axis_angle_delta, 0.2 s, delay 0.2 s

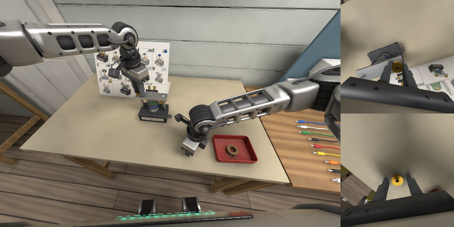R 306 -100 15, 0 0 -100, 80 -60 0, 46. L 512 112 155, 0 0 -100, 67 74 0, 27. Base. Head -3 50. Camera 117 -4 475, 64 -3 -77, -5 -100 0

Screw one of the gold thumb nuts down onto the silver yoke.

right position: 0.0 0.0 0.0
left rotation: 0.00 0.00 -1.00 55.1; gripper: 0.0
base: 0.0 0.0 0.0
